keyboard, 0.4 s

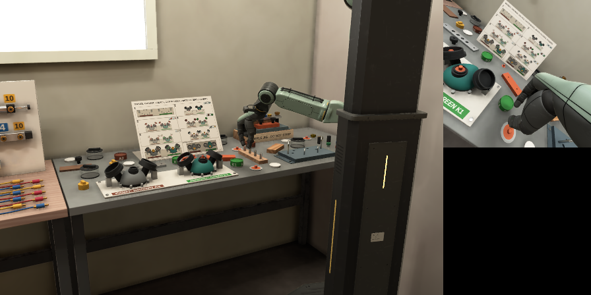R 106 454 1665, 0 100 0, -49 0 87, 11, tips 19 35 149, 21 77 150, 8 52 89, -13 48 80. Base. Camera 568, 0 27 96, 100 0 0

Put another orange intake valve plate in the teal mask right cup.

> d41 f53 w13 e10
